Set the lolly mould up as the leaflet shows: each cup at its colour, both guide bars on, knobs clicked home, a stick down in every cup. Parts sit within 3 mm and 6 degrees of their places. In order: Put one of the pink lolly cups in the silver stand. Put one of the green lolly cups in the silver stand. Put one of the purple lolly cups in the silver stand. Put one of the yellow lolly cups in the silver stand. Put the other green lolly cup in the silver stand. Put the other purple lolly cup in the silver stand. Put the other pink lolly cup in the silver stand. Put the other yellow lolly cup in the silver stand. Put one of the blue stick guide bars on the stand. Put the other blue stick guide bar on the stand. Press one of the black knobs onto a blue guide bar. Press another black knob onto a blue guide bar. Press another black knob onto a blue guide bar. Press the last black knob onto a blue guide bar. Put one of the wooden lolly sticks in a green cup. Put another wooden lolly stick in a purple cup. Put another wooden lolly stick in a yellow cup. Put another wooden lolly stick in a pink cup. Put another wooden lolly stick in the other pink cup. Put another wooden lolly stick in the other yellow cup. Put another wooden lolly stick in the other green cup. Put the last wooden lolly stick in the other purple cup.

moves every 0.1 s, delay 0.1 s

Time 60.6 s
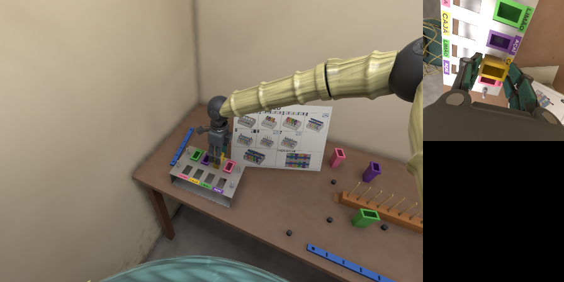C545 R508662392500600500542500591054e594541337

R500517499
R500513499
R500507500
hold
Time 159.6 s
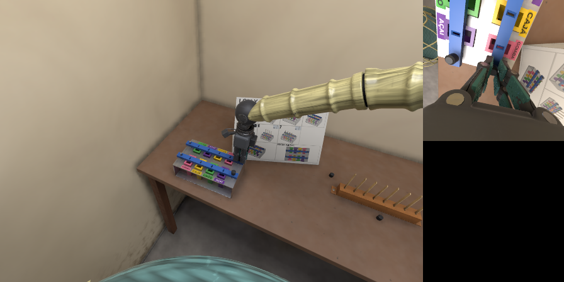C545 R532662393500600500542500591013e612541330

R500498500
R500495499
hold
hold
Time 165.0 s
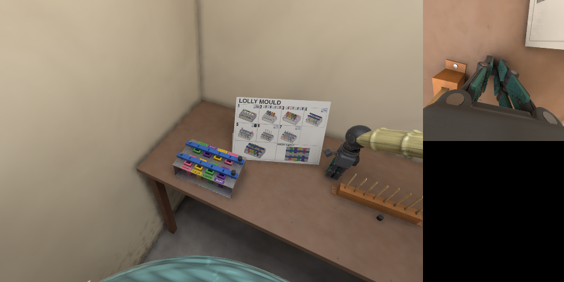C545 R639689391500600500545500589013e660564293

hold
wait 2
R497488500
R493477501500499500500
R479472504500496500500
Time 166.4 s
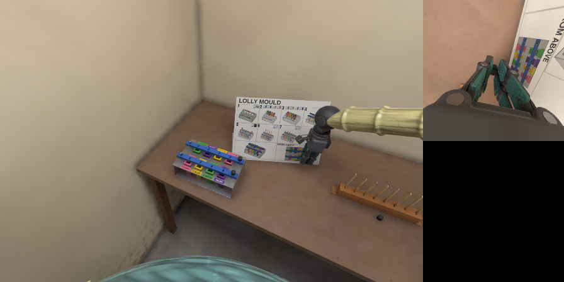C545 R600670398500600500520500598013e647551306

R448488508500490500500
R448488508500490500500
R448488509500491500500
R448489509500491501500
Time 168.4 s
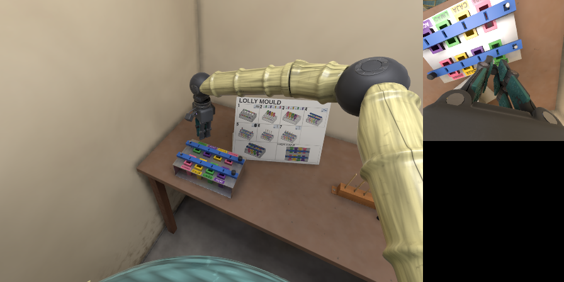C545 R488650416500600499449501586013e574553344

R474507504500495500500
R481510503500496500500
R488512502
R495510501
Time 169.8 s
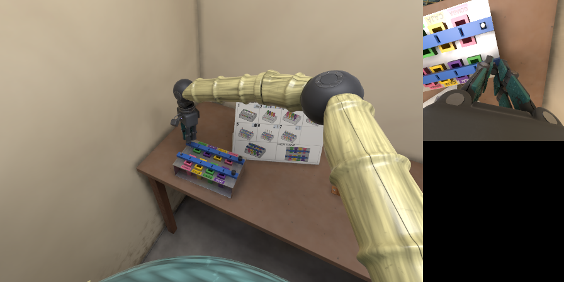C545 R476658418500600500443501582013e565560347

R500507500
R500507500
R500507500
R500508500
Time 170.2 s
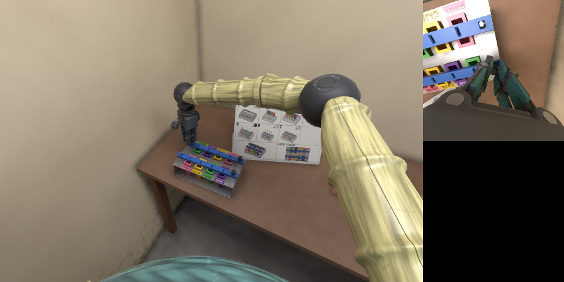C545 R476661418500600500443500582013e564562347

R500510500
R500513500
R500513500
R500512500
R500508500
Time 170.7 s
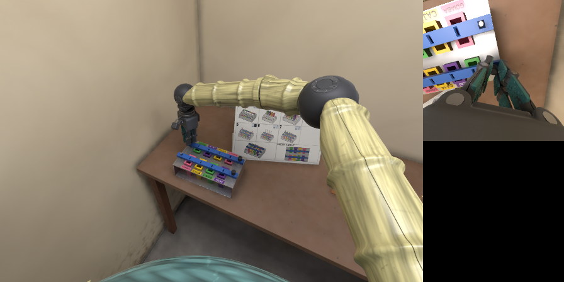C545 R476662419500600500443500582014e564563348

R500503500
R500499500
R500496500
hold
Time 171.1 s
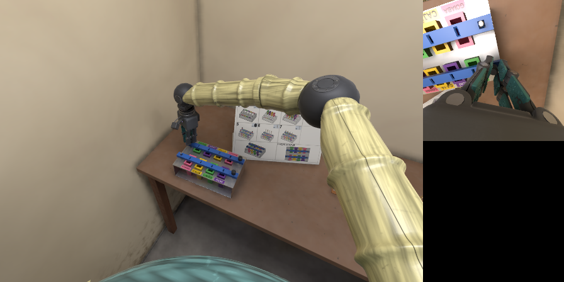C545 R476661418500600500443500582013e564562347

R500495500
hold
hold
R500495499500500500511
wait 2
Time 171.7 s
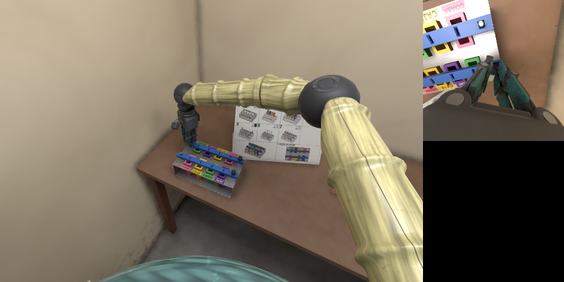C545 R476661418500600500443500582020e565562347

hold
R500496500
R500484500e501487498
R508476496500501500500
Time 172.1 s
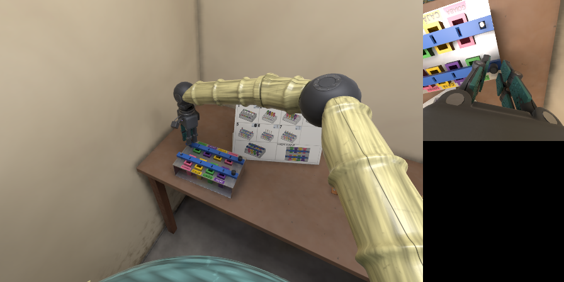C545 R476658418500600500443500582025e565559346

R522474490500503500500
R536480486500505500503
R546487483500507500503
R548494480500508500500
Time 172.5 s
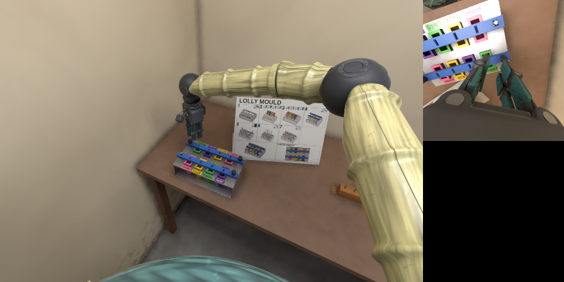C545 R487649414500600500448500585028e580549343

R549497479499508500500
R550498479499508500500e545485483
R551499480499508500500e543485481
R551499480499508500500
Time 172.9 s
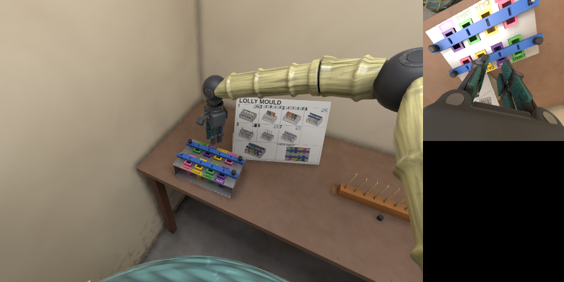C545 R506647406500600501457499590028e596544337

R550500480499508500500
R550500480499508500503
R550500479499508500500
R549501480499508500500
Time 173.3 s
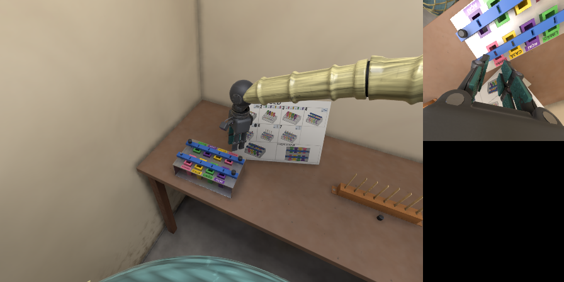C545 R529647397500600500469500595028e615539327

R549502480499508499500
R549502480500508499500
R549502480500508500500
R549503480499508500500
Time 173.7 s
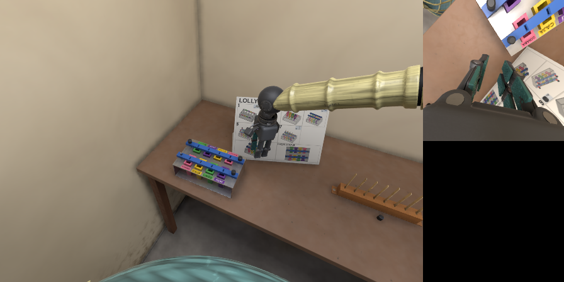C545 R554648387500600501482499598031e636536312

R550504480499508500500
R549504480499508499503
R549503480500508499500
R549503480500508500500
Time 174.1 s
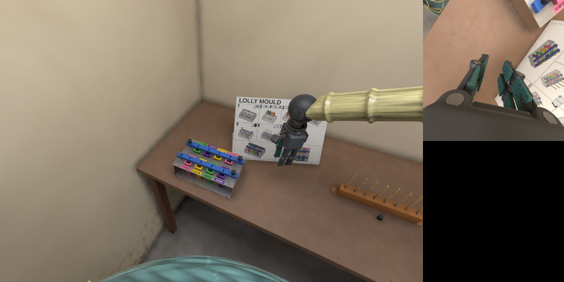C545 R575649378500600500495500600034e650536297

R550503480499508500500
R549503480499508499500
R549504480500508499500
R548503480500508500500
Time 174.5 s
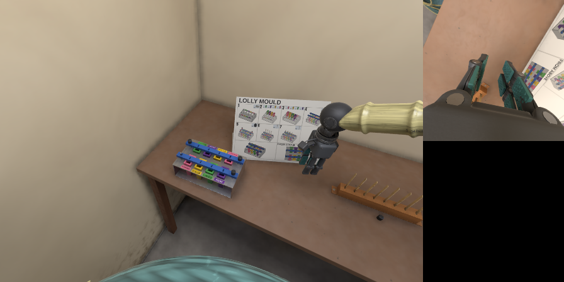C545 R597651369500600500507500600034e662537281

R549503480499508500500
R549503480499508499500
R549504480500508499500
R549503480500508499500
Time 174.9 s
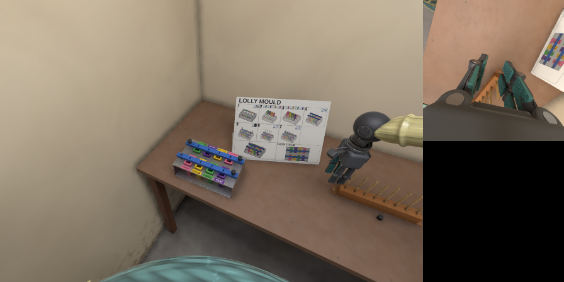C545 R619652360500600500519500598034e671539263

R549503480500508500500
R548504480500508500500
R548505480499508499500
R549505481499508499500
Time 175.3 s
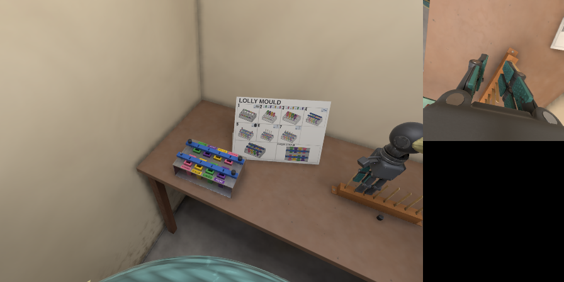C545 R641654351499600500531500595034e677543247

R548507480500508499500
R546512481500507499500
R542519482500506500500
R530527488500505500500
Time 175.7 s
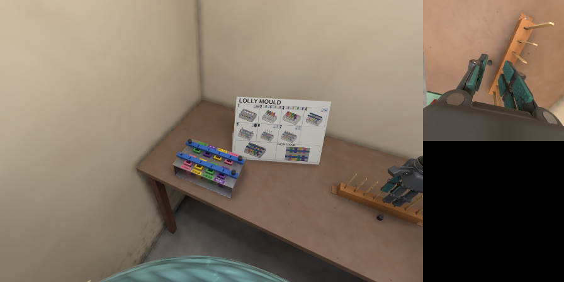C545 R660658344500600500541500591034e680547237

R513534495
R502533500
R499528501
R499519500500500499500
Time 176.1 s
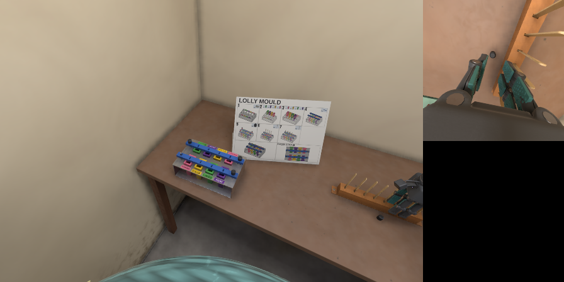C545 R668671341499600500545500589034e681553237

R499512499
R498507500
hold
hold
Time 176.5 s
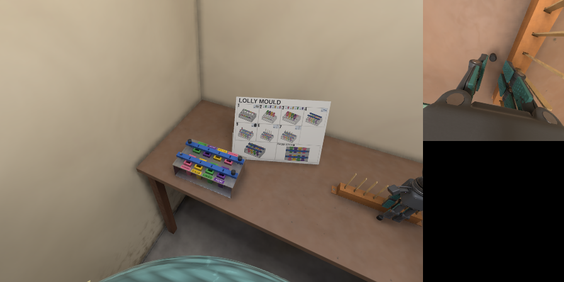C545 R668678341500600500545500589034e681555240

R499499501
hold
R497503500500500500497
R492510500
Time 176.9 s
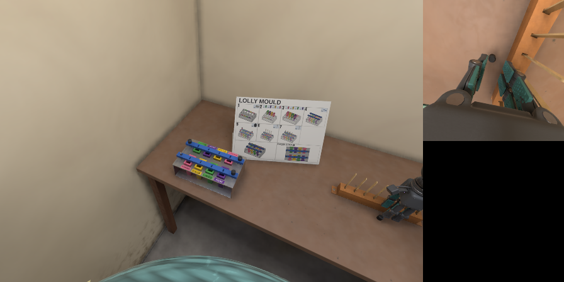C545 R667679341500600500545500589032e681555241

R490515500500500500497
R493517500
R496516500
R498513499e501509502
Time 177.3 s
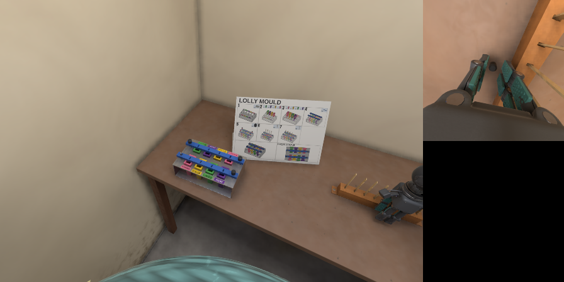C545 R665685341500600500545500589030e681556244

R499509499e501507501
R500504500
hold
hold
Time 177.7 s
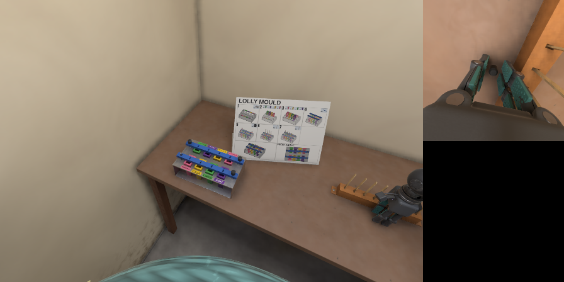C545 R664689341500600500545500589030e681559245

R500499500500500500478
hold
hold
hold
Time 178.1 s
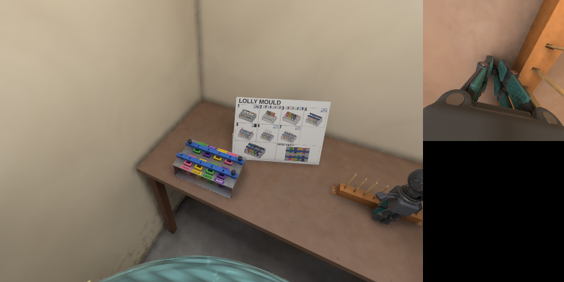C545 R665689341500600500545500589014e681559245

hold
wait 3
R497488501500501500500
R492476502500502500500
R478471506500506500500
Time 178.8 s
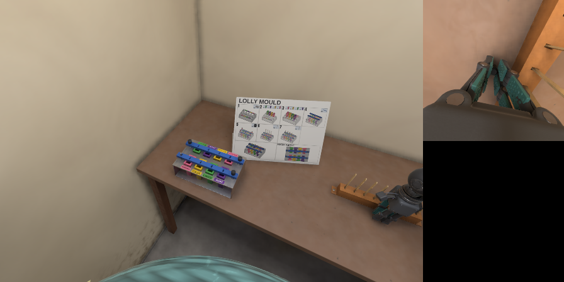C545 R664687341500600500545500589014e681558245

R462474511500511500500
R453478515500514500500
R450482515499515500500
R450485515499515500500
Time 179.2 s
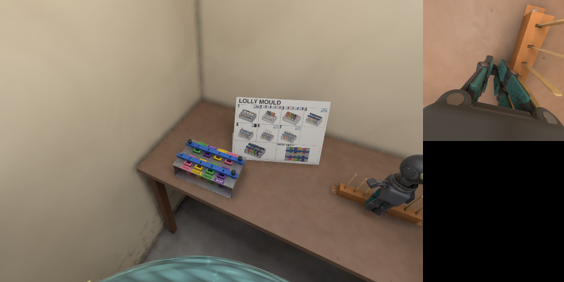C545 R648675346500600500560499580014e678550251

R449486515500515501500
R448487515500515501500
R448487516500515500500e486490531
R448487516500515500500
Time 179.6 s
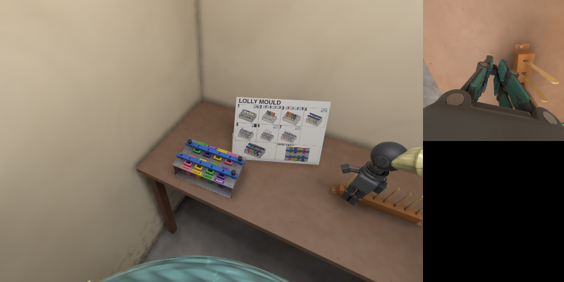C545 R625669353500600500577500563014e671544266

R448488516500515501500
R448488516500515501500
R448488515500515501500
R449487515500515501500
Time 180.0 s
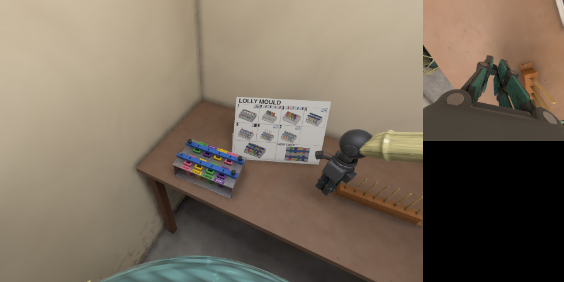C545 R602663360500600500590500544014e662539282

R449487515500515500500
R448487516500515500500
R448488516500516501500
R449487515501516501500e471493530
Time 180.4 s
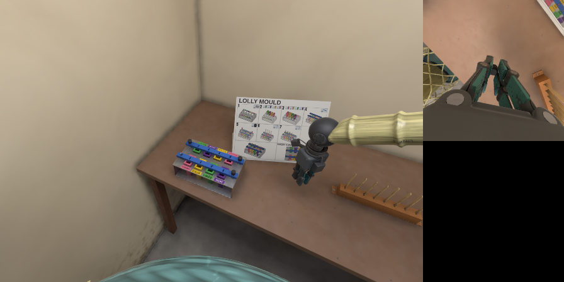C545 R579658366501600499598500521013e649534297

R450487515501515500500
R449488515500515501500
R448488515500515501500
R448488515500515500500
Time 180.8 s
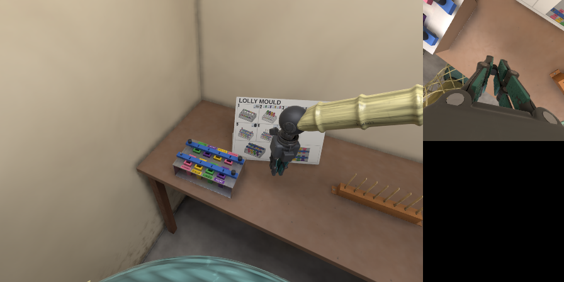C545 R560653372500600500600500500013e638531307

R448488516500515500500
R449489515500515501500
R449491515500515501500
R448493516501516500500
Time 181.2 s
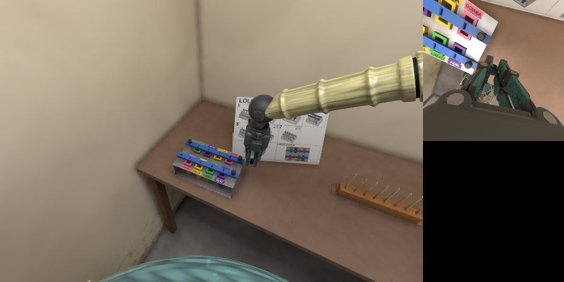C545 R537648379500600499597500477013e621527319

R448496516501516500500
R447499515500515500500
R447501515500515501500
R448502516501516501500
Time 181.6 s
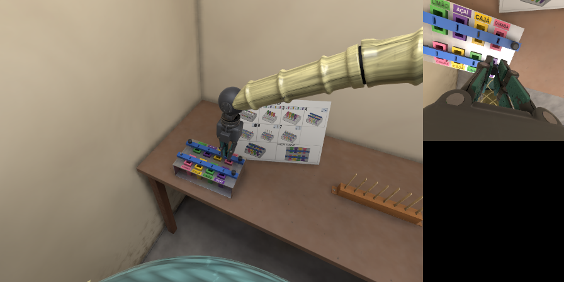C545 R514646386501600499589499454013e600526330

R448502515501516500500
R449503515500515500500
R451504514500514501500
R457505513501513501500
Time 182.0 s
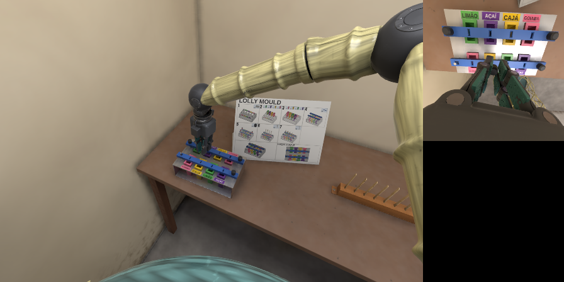C545 R491647393501600499575499434013e579529337

R462506512501512500500
R468508510501510500500
R474510508501508500500
R482512506501505500500
